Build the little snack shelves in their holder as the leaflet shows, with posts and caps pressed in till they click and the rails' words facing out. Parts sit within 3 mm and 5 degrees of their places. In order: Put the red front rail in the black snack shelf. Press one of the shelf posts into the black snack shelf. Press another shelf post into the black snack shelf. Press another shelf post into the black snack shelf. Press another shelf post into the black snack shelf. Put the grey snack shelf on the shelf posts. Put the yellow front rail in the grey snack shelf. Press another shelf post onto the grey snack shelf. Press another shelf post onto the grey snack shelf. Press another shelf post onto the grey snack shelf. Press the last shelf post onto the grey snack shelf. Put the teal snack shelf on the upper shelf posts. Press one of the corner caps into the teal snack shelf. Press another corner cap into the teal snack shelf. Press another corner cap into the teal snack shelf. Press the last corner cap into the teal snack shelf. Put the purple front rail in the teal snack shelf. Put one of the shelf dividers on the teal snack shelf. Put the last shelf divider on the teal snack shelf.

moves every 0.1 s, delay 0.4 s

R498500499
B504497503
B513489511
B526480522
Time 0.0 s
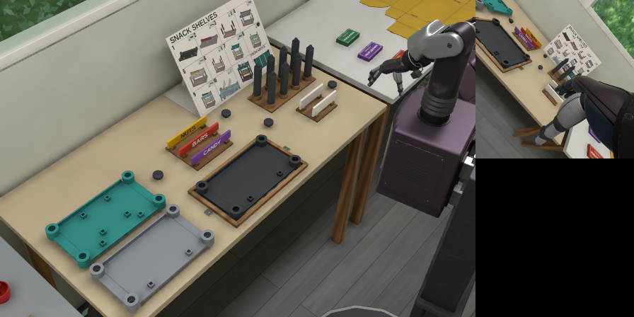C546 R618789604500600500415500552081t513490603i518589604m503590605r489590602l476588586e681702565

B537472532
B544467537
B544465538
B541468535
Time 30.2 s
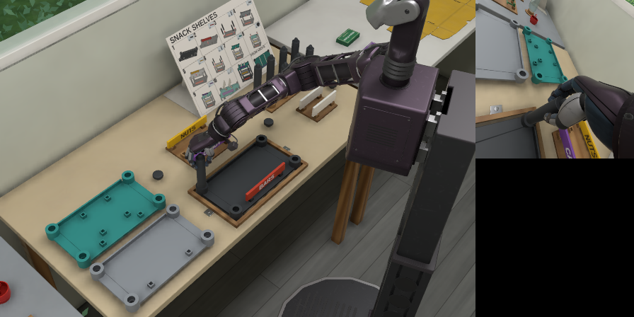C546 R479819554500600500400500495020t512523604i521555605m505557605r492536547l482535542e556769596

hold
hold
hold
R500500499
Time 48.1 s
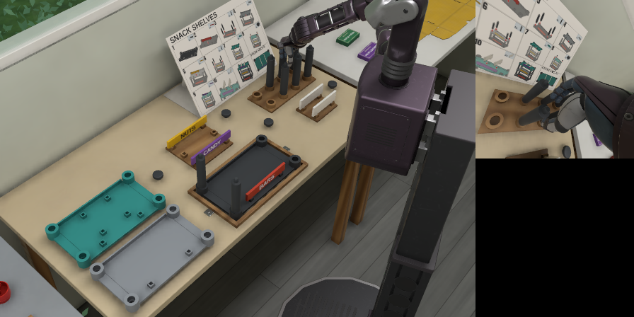C546 R548811669500600500470500595040t512513604i520566606m506566605r491533555l482533550e610731628

hold
R500502498
hold
Rt500509500i500490500m500490500
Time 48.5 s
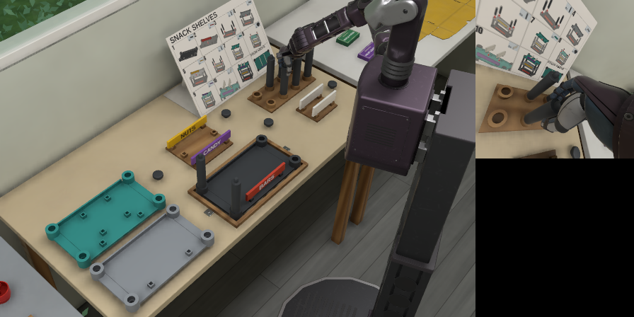C546 R548821669500600500470500595040t512513604i520566606m506566605r491533555l482533550e605734628

Rt500512500i500488500m500488500
Rt500512500i500487500m500487500
Rt500509500i500494500m500494500
Rt501504499i500498499m500498499
Rt501510497i499496498m499496497r500501498l501500498
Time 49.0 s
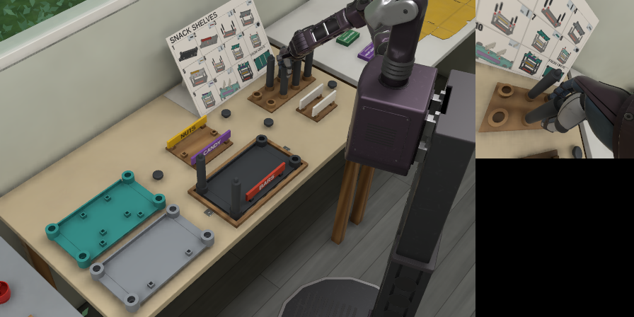C546 R548821669500600500470500595031t512517604i520561606m506561606r491533555l482533550e605735628

Rt502516495i499493497m499493496r500500497
hold
R500497499t501516495i499491497m500491497r500500498l501500498
R500492499r500500498
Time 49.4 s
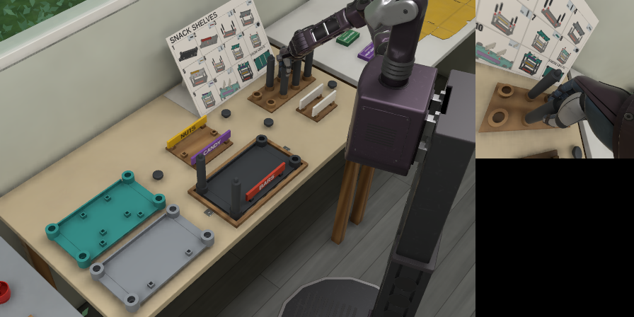C546 R548821669500600500470500595023t513520605i520556606m506556606r491533555l482533550e605735628

R500488499i498491498r500500498l500500498
R500486499
R501487499m500492497r500500498l500500498
hold
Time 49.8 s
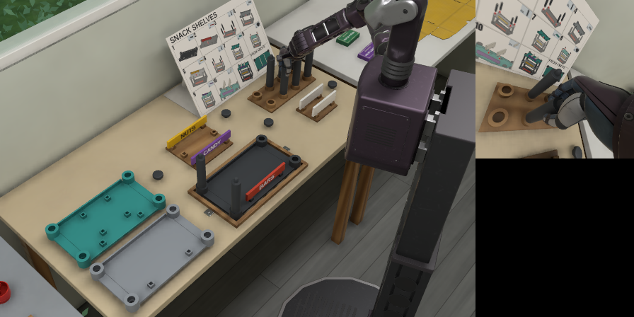C546 R548821669500600500470500595021t513521604i520555605m505555605r492533552l483533547e605734628

hold
Rt501516496r500501498l500501499
hold
R499499498
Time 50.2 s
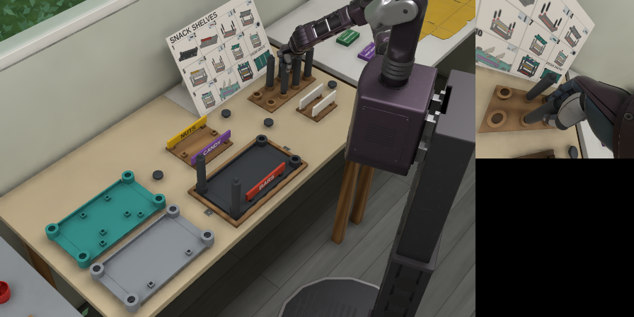C546 R548816669500600500470500595021t513521604i520555606m505555605r492533550l482533545e608733628

R498496495500498500500
R495493490500496500500r500501499l500501499
R491492478500494501500
R485492466500492501500
R481492454500489500500
R478492448500488500500r500501500
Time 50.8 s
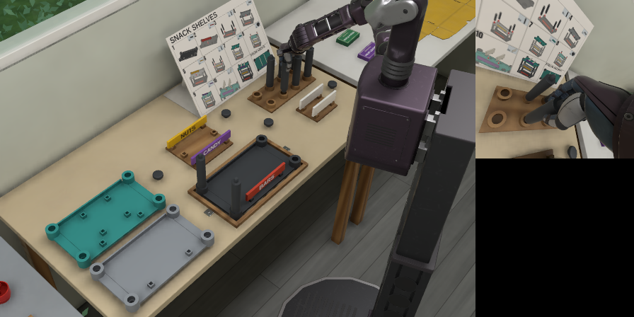C546 R547815668500600500468500595022t512521604i520555606m506555605r492534548l482534544e608733628

R478493444500487500500e493497501
R479493444500487500500e489497501
R480493443500486500500e486497501
R481494442499486500500
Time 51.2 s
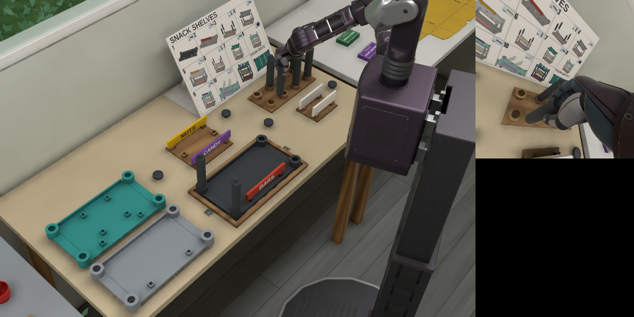C546 R541812654500600500457500590022t512521604i520555606m506555605r492535547l482535543e609732628

R483495443499487500500
R483497443499488500500
R486500450500490500500
R488502458500492500500
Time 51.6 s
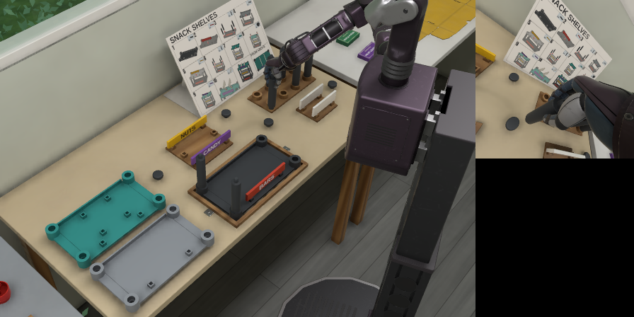C546 R533810633499600501441499581022t512521604i520555606m506555605r492536547l482535543e603732628

R493505472500494500500
R496506483499495500500e489503498
R499507492e494501499
R500504497
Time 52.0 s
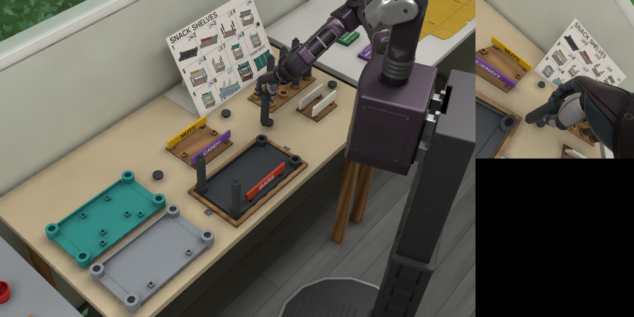C546 R527809612499600500430499571021t512521604i520555606m506555605r492536547l482535543e594734628

R500502499
hold
R500500499
R500500499
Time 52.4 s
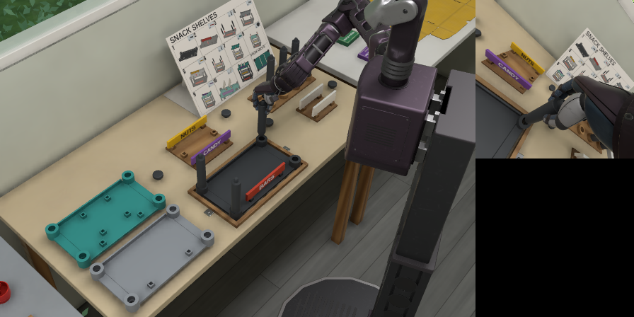C546 R526811606499600499426500567021t512521604i520555606m506555605r492536547l482535543e591735627

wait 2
R500502499
R501505498
R501507498
R501507498
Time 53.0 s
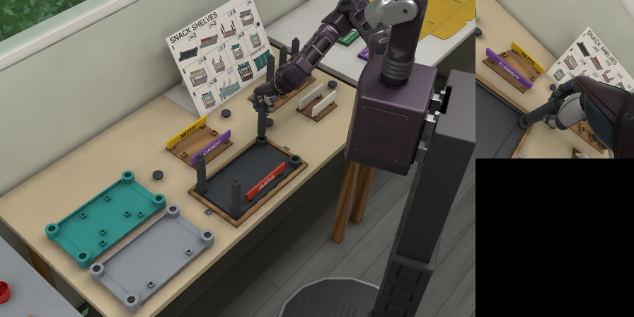C546 R526812606499600499426500567021t512521604i520555606m506555605r492536547l482535543e590735627

R501507499
R501506499
R500503499
hold
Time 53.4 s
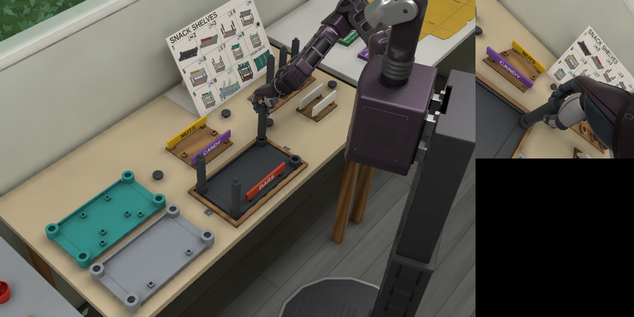C546 R526814606499600499426500567021t512521604i520555606m506555605r492536547l482535543e590736627

hold
hold
R500502499t503524492i499488496m499489496
R500506499t504530488i498485495m499486494
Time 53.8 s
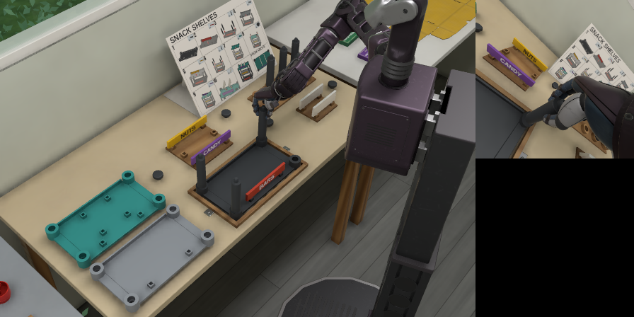C546 R526816606499600499426500567021t512521604i520555606m506555605r492536547l482535543e589737627

R500509499
R500510499t503530488i497484494m499486494
R500510499
R501512499
hold
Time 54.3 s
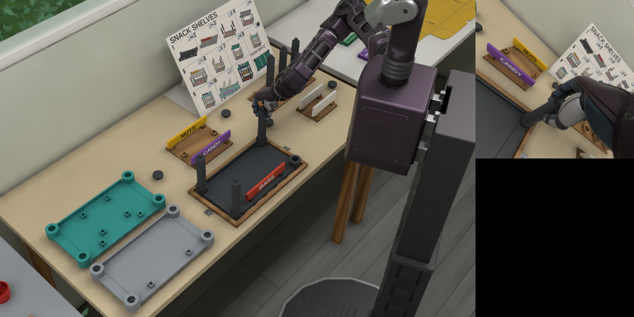C546 R526818606499600499426500567020t513522604i520555606m505555605r492536547l482535543e589738626

Rm501485494
R501504499500500498500
R501498499
R501496499
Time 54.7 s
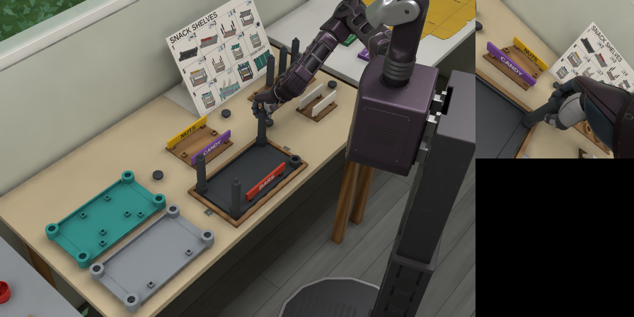C546 R526819606498600500426499567020t512522604i519555605m504555605r492536547l482535543e588739626

R500495499
hold
hold
hold
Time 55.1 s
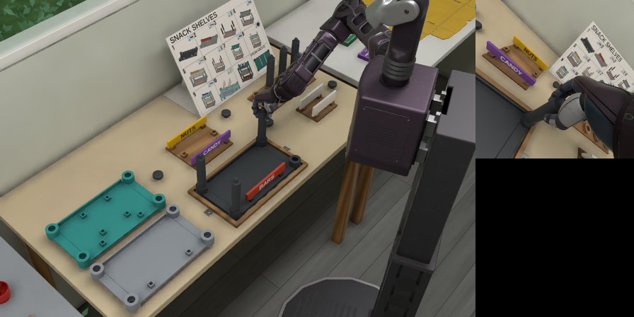C546 R526818606500600500426500567020t512522604i520555605m505555605r492536547l482535543e589739626

hold
R501500499e498497500
R501501499t502523492i499488496m499488495
Rt501508498i500496499m500496499
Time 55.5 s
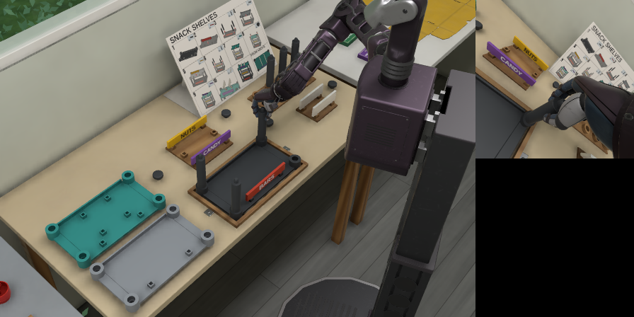C546 R526818606500600500426500567020t512522604i520555605m505555605r492536547l482535543e589738626

Rt500499500i500501500m500501500
R500499498t500497500i499503500m501503500
Rt500495500i499505500m500505500
Rt500494500i499507500m500507499r500500503l500500502
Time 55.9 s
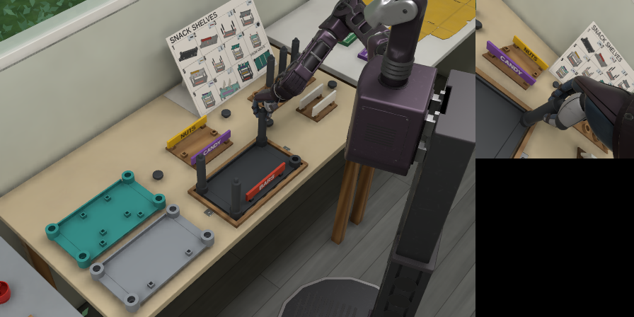C546 R526818606500600500426500567021t512522604i520555605m505555606r492536547l482535543e588738626

Rt500497500i500505500r500499503l500499503
Ri500502500m500502500r500499506l501498505
R500499499t500501500r500499504l500499503
R500493499l500500502
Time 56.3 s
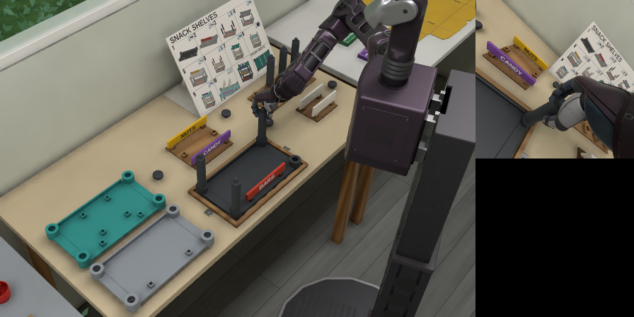C546 R526818606500600500426500567031t512517604i519560606m505560606r492536548l482535543e588738626

R500486499t500497500i500503500m500503500r500500502l500500501
R500474499r500499502l501500502
R501465499500498500500
R501462499500494500500
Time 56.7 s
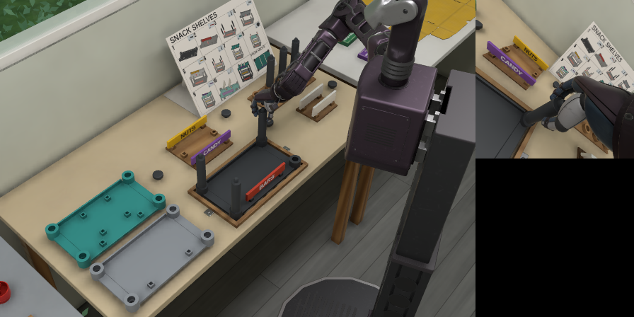C546 R526817606500600500426500567034t512516604i519563606m505562606r492534553l482533548e588737626

R501466498500490500500
R501474498500490500500
R501482498500492500500
R500490498
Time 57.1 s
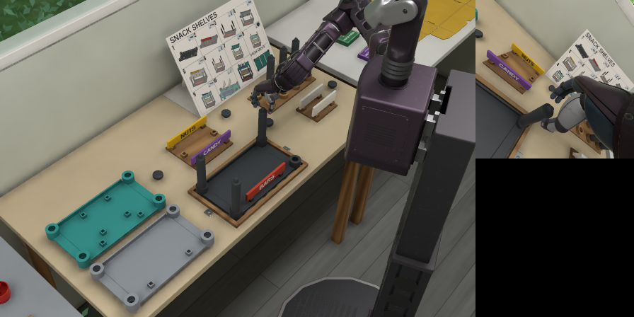C546 R526806606500600500424500565040t512513604i519565606m505566606r492533555l482533549e594732628

hold
hold
hold
hold
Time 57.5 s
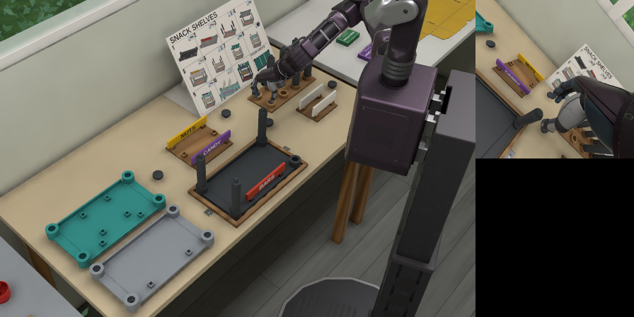C546 R526798606500600500417500556040t512513604i519566606m505566606r492533555l482533550e599729628

hold
R500500499
R499501502
R497503508501500499500
R494506516501500497500
R490508526500500495500e499506499
R488510536500500494500e503510500
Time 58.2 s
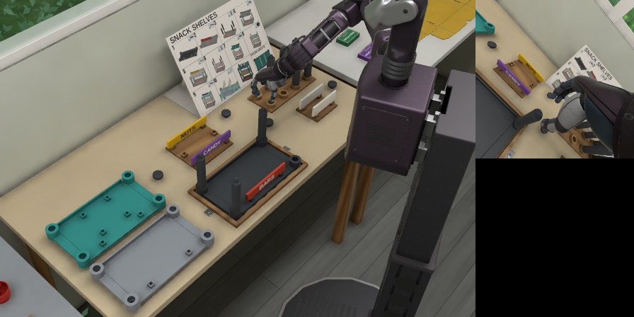C546 R526798606500600499417500556040t512513604i519566606m505566606r492533555l482533550e599729628

R489511545499500495500e503514499
R491511553499501496500e504515499
R494510560498502498500e505514499
R499509565498502500500e507516498
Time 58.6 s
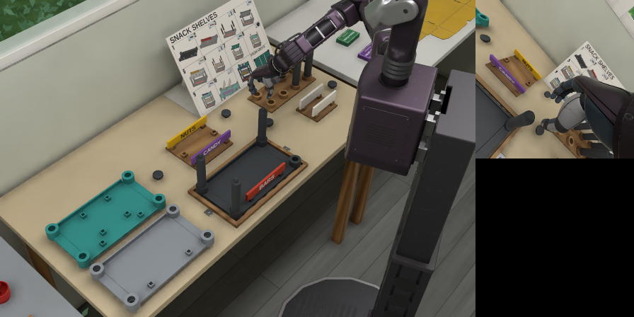C546 R523801615506600500417505556040t512513604i519566606m505566606r492533555l482533550e598731628

R506508568498503502500e507516498
R514507570500504503500e508515498
R520505567501505505500e509513498
R524503563503506505500e508511498
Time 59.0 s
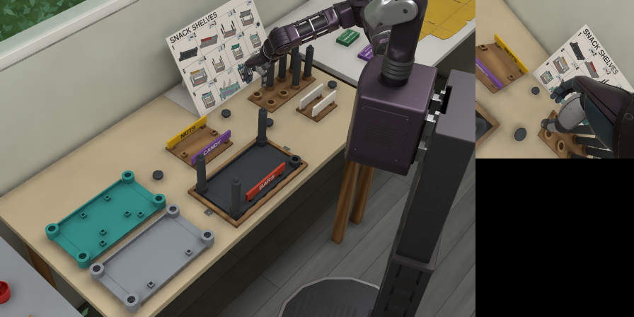C546 R520805638510599496419510557040t512513604i519566606m505566606r492533555l482533550e600737628

R527502555504506505500e508509498
R526501545504506504500e505508499
R521501532503504503500e505506498
R514500519503503502500
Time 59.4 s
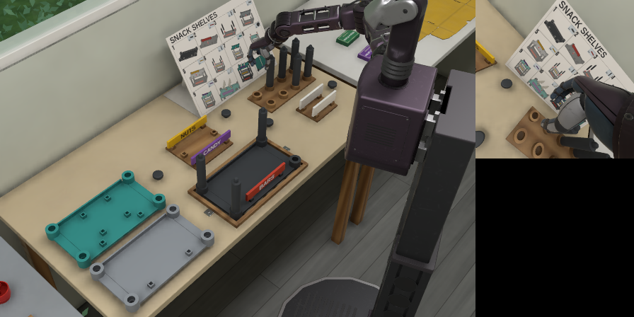C546 R527808665504600495422506562040t512513604i519566606m505566606r492533555l482533550e603742627

R507500507
R502499501501501500500
hold
hold
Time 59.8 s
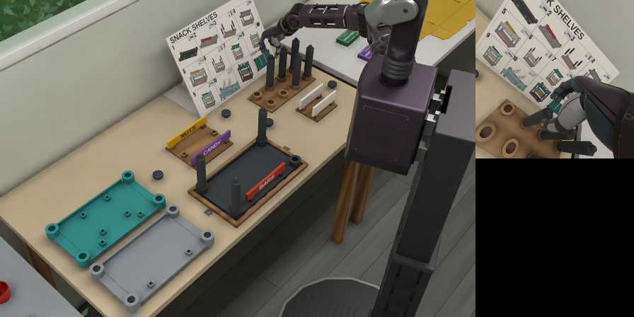C546 R536809679500600499426501567040t512513604i519566606m505566606r492533555l482533550e605744626

hold
hold
hold
R499498498
hold
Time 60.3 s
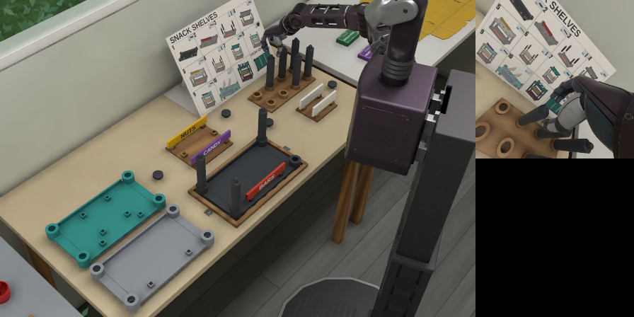C546 R536809680500600500426500567040t512513604i519566606m505566606r492533555l482533550e605744626

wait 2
R500506498
R500513498
R500523498
R500527499
R500525499
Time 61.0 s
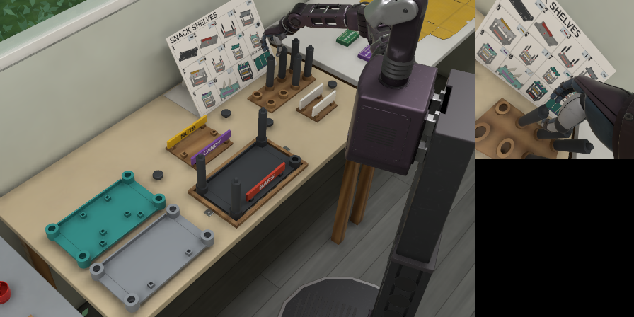C546 R536809680500600500426500567040t512513604i519566606m505566606r492533555l482533550e605744626

R500519498
R500510498
hold
hold
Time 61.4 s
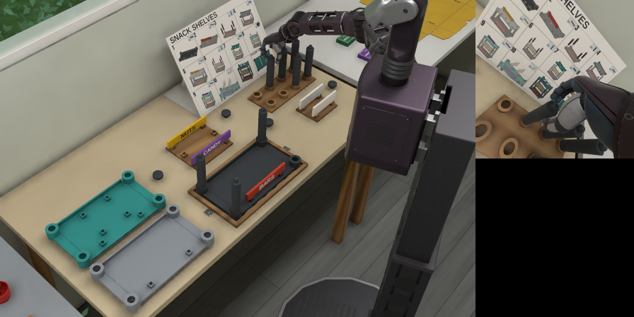C546 R536819680500600500426500567040t512513604i519566606m505566606r492533555l482533550e601749625

Rt500507500i500494500m500493500
Rt500513500i500488500m500487500
Rt500513500i500488500m500487500
Rt500506500i500494500m500497500
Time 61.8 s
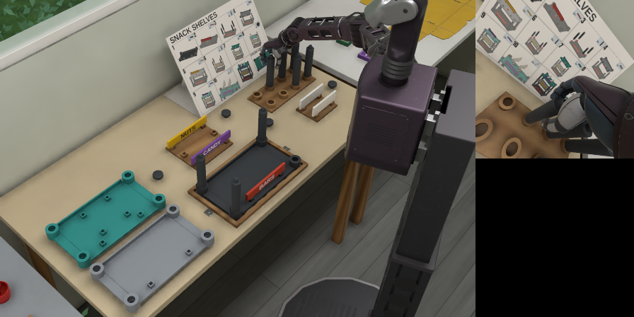C546 R536821680500600500426500567040t512513604i519566606m505566606r492533555l482533550e600751625

Rt501505498i500499499m500498498
Rt501512496i499497498m500496497r500500498l500500498
R500498499t502515496i499494498m500493497
R500494499t501513496r500500497
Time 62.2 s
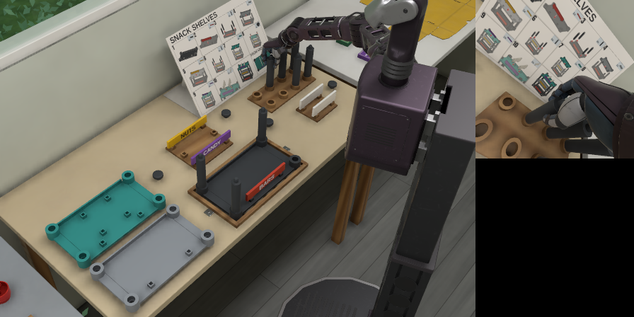C546 R536821680500600500426500567023t512520605i520556606m505556607r492533555l482533550e600751625

R500488498t501514496i499492498m500491497l500500498
R500485498r500500498
R501485499r500500498l501500498
Rr500500498l501501498
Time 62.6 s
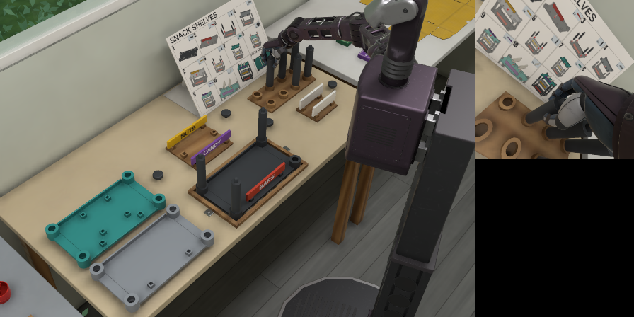C546 R536821680500600500426500567022t513522604i520557605m505557605r492533553l482533548e600751625

R500495498
Rm499492497r500500498l500500498
hold
hold
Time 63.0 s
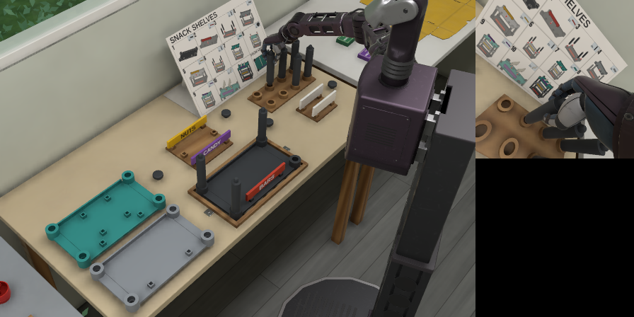C546 R536816680500600500426500567022t513522604i520556605m506556605r492533551l483534545e602748625

R500498497500498500500r499501499l500501499
R500496495500495500500
R500493486500490500500
R500491475500486500500
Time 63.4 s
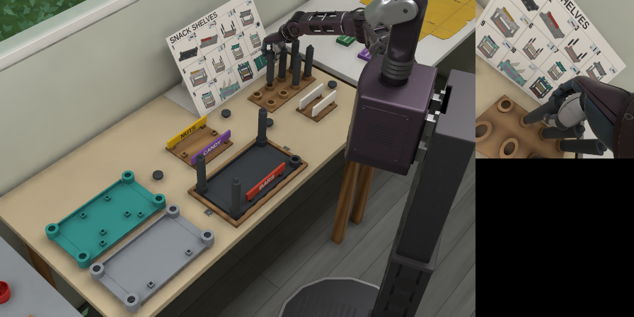C546 R536816680500600500426500567022t513522604i520557605m505556605r492533549l482534544e602748625

R500490463500483500500r500501499l500501500
R501490456500481500500
R502491452500480500500
R504492451499480500500
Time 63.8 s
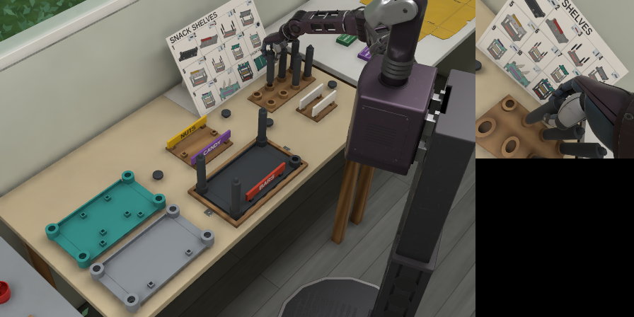C546 R535814675500600500419500558022t513522604i520557605m505556605r491534548l482535543e606746626

R505493452499480500500
R505494452499479500500
R505495452499479500500
R506496451499479500500
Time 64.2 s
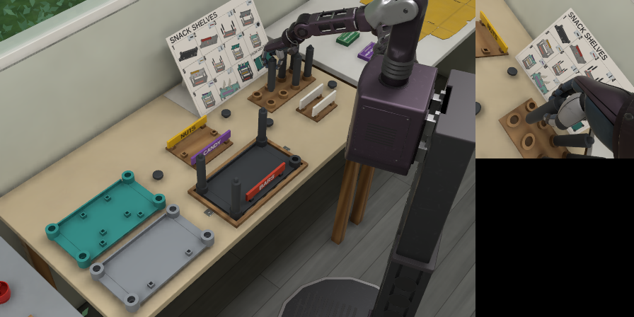C546 R536811658500600501406500535022t513522604i520557605m505556605r492535547l482536543e615741626

R507496451499480500500
R508497451499479500500
R508498451499479500500
R509499451499480500500t500514496r500501500
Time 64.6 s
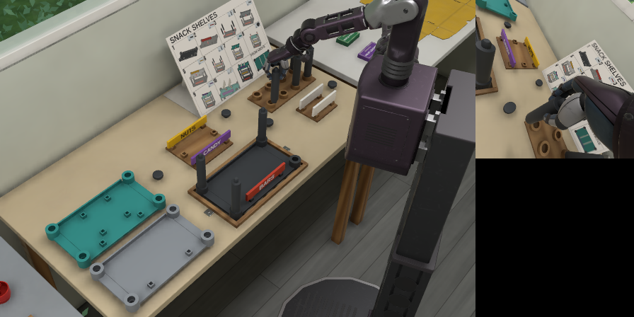C546 R538808640500600500400500508022t513522604i520557605m505556605r492535547l482536543e620736626

R510499449499480500500
R511499448500480500500
R512500445500479500500
R513502444499479500500
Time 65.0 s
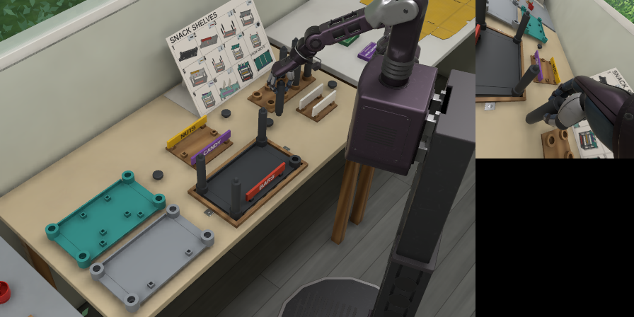C546 R542808622500600500402500481022t513522604i520557605m505556605r492535547l482536543e623734625

R514504444499480500500
R515506446499481500500
R512507456500484500500
R509507468500487500500
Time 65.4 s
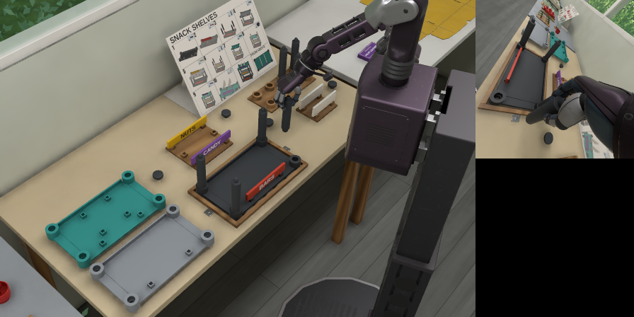C546 R547808602499600500411499455022t512522604i520556605m505556605r492536547l482536543e624733625

R505507482500491500500
R502505492499494500500
R500504497
R499503499
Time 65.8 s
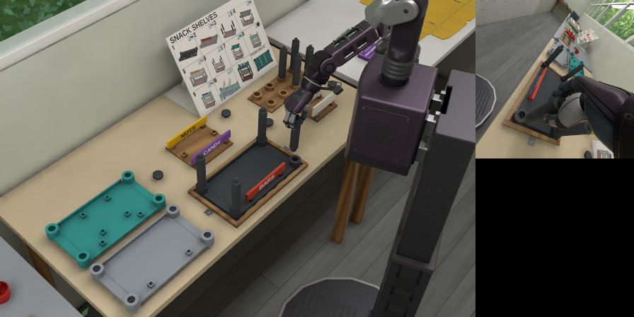C546 R552810584499600500423499436022t512522604i520556605m505556605r492536547l482536543e622737625

hold
hold
hold
R500500499
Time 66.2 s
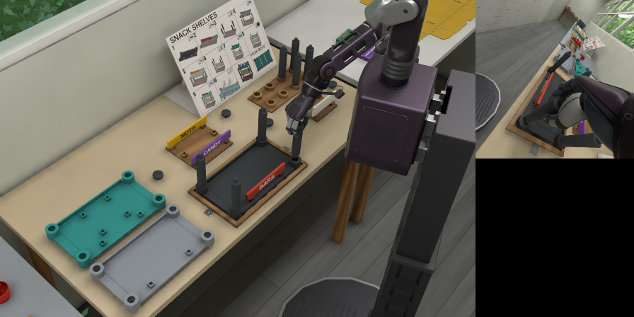C546 R552812583499600499427498432022t512522604i520556605m505556605r492536547l482536543e622739625

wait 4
R499500499
hold
hold
hold
R499503499500500499500
R499505498
R499506498500500499500
R500506499
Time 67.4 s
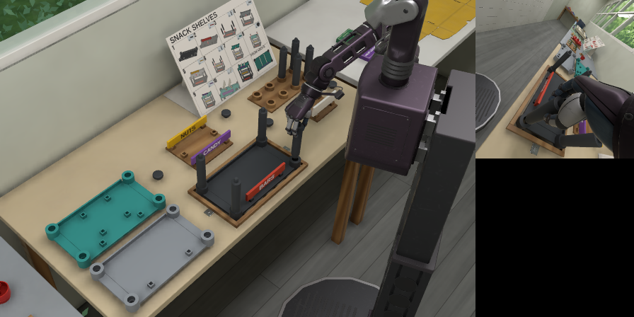C546 R552813583499600499427498432022t512522604i520556605m505556605r492536547l482536543e621739625

R500506499
R500505499
hold
hold
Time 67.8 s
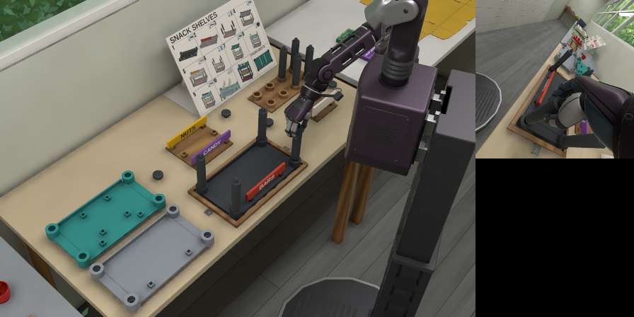C546 R552815583500600498426499432022t512522604i520556605m505556605r492536547l482536543e621741625

hold
R500503499t501521493i499488496m500489496l500499500
R500506499t502527489i498485495m500486494
R499510498
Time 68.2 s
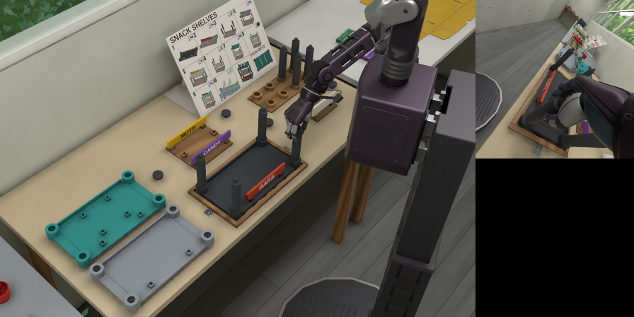C546 R552816583500600498427499432022t512522604i520556605m505556605r492536547l482536543e620741625

R499510498t503528489i498485495m500486494e495504500
R500510499
R501511500
R501511500
R500509500
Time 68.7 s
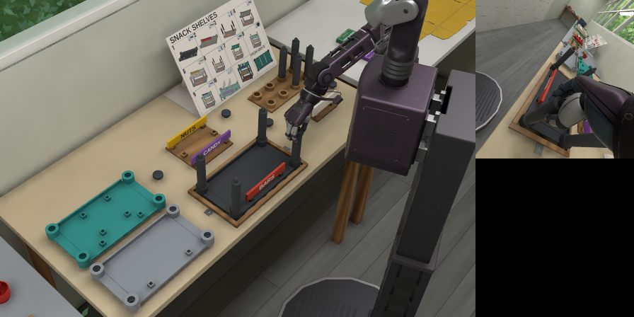C546 R552819582500600498427499432020t511523604i520556605m505556605r492536547l482535543e619743625

R500503501
R500497501
R499495500
R500495499
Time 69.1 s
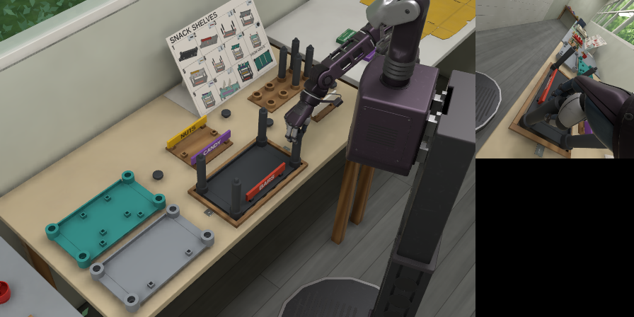C546 R552819582499600498426498432020t511523604i520555605m506556604r492536547l482535543e619743625

R500495498
hold
hold
hold
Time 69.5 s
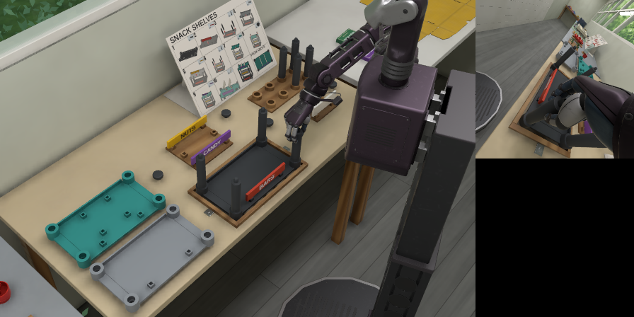C546 R552818583500600498426499432020t511523604i520555605m506556605r492536547l482535543e619742625

R501500499t504527489m499485493
R501502499t503521493i498489497m499488496
Rt501507498i499496499m500496499
Rt500499500i500501500m500501500
Rt500497500i500503500m500503500
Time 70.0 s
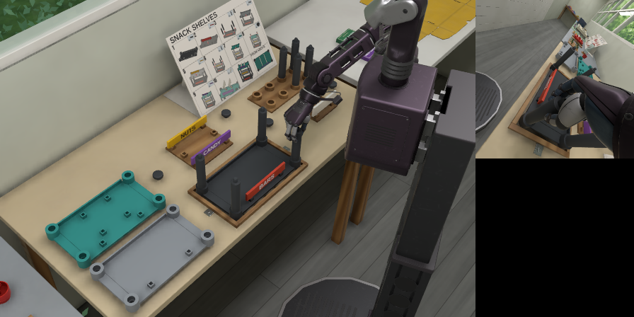C546 R552818583500600498426499432020t511523604i520556605m506556605r492536547l482535543e620742625

Rt500496500i500505500m500505500
Rt501494500i500506500m500506500r500500501l500500501
Rt501496500i500503500m500503500r500498505l501499505
Rr500499504l500499504
